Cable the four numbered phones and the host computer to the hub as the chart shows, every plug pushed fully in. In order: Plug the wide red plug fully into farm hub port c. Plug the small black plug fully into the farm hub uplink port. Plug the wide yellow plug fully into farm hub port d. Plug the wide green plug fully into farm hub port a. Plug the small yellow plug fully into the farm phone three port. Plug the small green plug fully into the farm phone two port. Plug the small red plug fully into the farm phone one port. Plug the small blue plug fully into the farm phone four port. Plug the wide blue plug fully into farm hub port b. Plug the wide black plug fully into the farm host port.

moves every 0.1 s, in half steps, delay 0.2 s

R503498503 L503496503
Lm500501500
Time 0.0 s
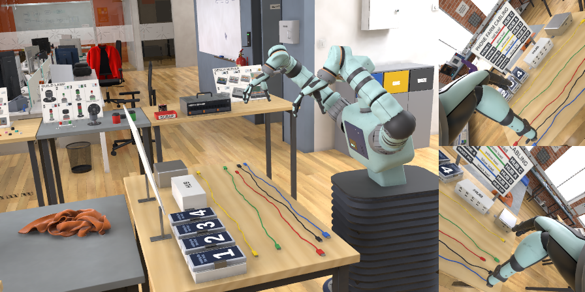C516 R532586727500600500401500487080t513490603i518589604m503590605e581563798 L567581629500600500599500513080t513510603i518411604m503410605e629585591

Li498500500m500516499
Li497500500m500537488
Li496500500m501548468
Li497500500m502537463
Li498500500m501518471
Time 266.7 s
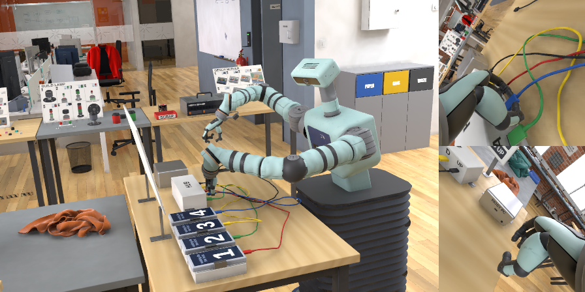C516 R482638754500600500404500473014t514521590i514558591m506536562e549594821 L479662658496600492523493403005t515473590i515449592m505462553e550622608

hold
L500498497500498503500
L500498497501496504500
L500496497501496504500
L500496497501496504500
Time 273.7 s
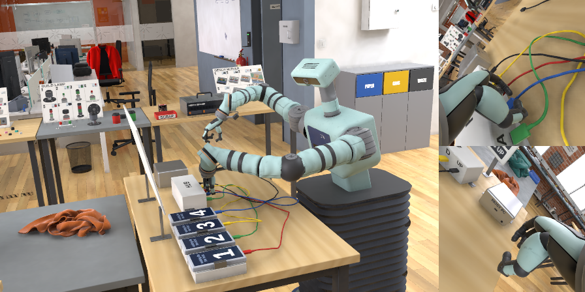C516 R482638754500600500404500473014t514521590i514558591m506536562e549594821 L479661658501600494527494404008t520473589i514442593m505463554e549622610

L504506499t500497499i501504499m499500500
Lt500501501i500500501m500500501
Lt500499499i501503499
Lt500502501i500500501m500500501
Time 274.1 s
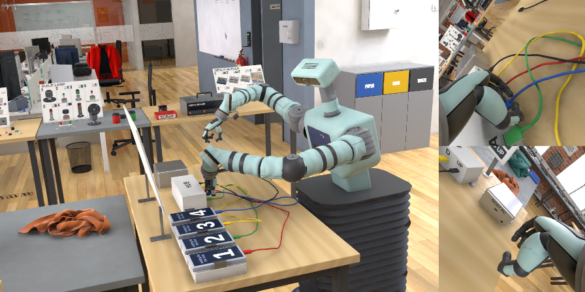C516 R482638754500600500404500473014t514521590i514558591m506536562e549594821 L480663658501600494527494404006t515473590i515446591m505464562e550622609

hold
Lt500499501i500502501
L503498500t500496500i500505500
L501498501
Lt499496500i500505500
Lt500497500i501505500
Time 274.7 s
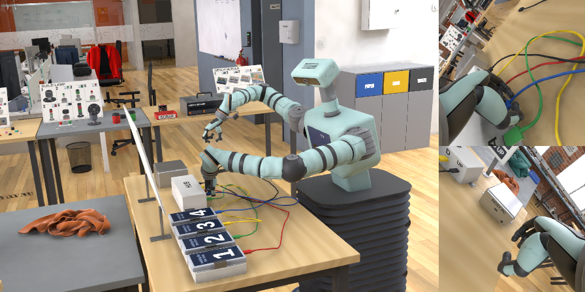C516 R482638754500600500404500473014t514521590i514558591m506536562e549594821 L480663658501600494527494404002t515471590i515451592m505464562e550622609

Li501505500
Lt500497500i501505499
Lt500499499i500503498
Lt500496498i500505497m500500498
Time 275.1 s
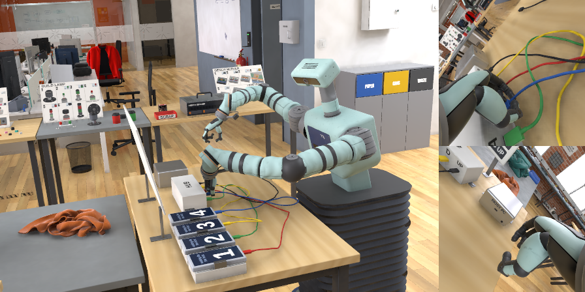C516 R482638754500600500404500473014t514521590i514558591m506536562e549594821 L480663658501600494527494404000t515469591i516455593m505464562e550622609

L501496499t500493496i501507495m500500497
L497494497t501492496
L496496496i502507496m500500497
L495498494m500500497
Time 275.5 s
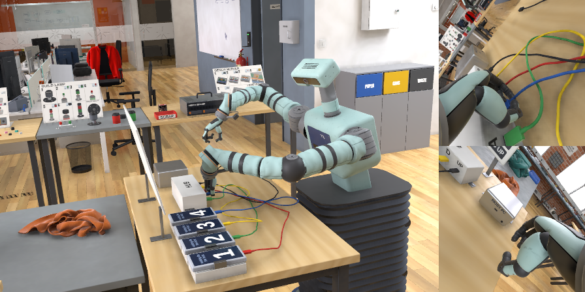C516 R482638754500600500404500473014t514521590i514558591m506536562e549594821 L479663658501600494527494404000t515469590i516456592m505464560e550622609

L492500494i501508496
L492500494i497507496m500500497
L492500494
L492500494t498494498i500507496m500500497
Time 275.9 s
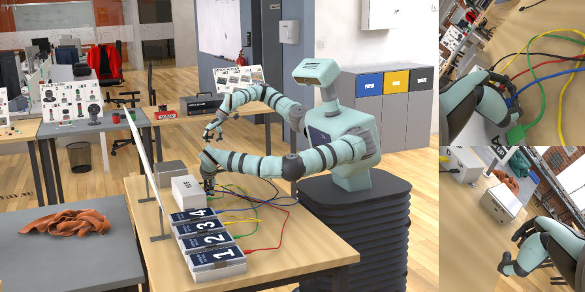C516 R482637754500600500404500473014t514521590i514558591m506536562e548594821 L479663658501600494527494404000t517468589i519456592m505464557e549622610

L489498491
L489498491m500499498
L492498494t497494497i500507495
L495498497t497493497
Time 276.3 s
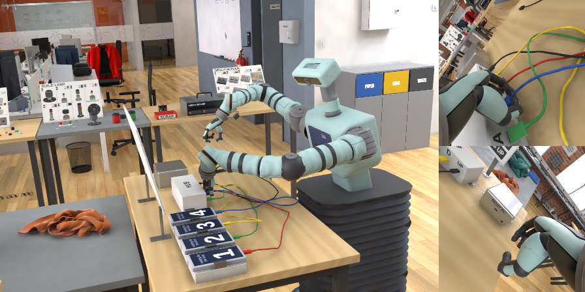C516 R483637754500600500404500473014t514521590i514558591m506536562e548594821 L478663657501600494527494404000t519466589i518458592m505464554e549622611

Lm500499499
hold
hold
L499496499t497497498i500504496m500501502
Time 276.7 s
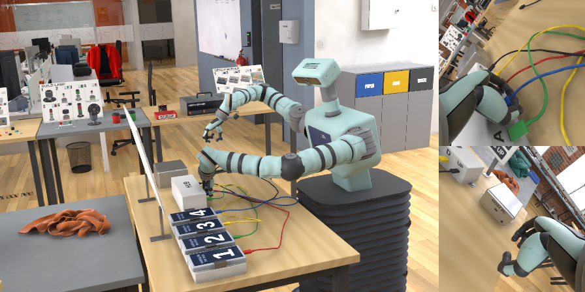C516 R482637754500600500404500473014t514521590i514558591m506536562e548594821 L477663657501600494527494404000t518466590i517458592m505462553e548622612

L503494503t496503500i499497499m500502506
L503494503t497507501i499491500m500501506
Lt497508501i499490500
L503494500t497507501i498490500m500501503
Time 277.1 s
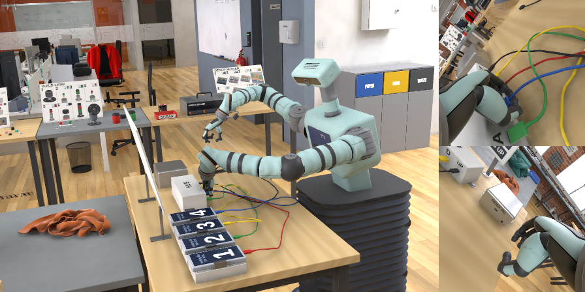C516 R482638754500600500404500473014t514521590i514558591m506536562e548594821 L478663657501600494527494404000t517467589i516456591m505464556e549622611

Lt496506500i498493500m500500504
L504496499
L504496499t498502500i499495501m500500502
L506490500i499497501m500500501
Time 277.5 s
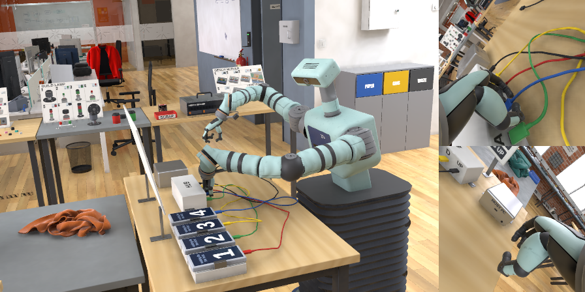C516 R482638754500600500404500473014t514521590i514558591m506536562e548594821 L478663657501600494527494404006t514475590i515448591m505464561e549622611

L507482502
L510472502t501498500i499499501
L513468502i500502500
L510476502i500503500
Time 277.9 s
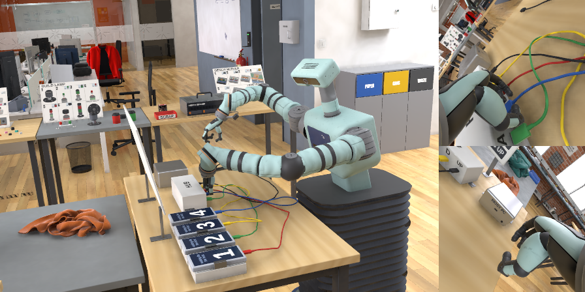C516 R482638754501600500404500473014t514521590i514558591m506536562e549594821 L478660658501600494527494404009t513476590i514444592m505464562e549621610

hold
L503498497i500502500
hold
hold
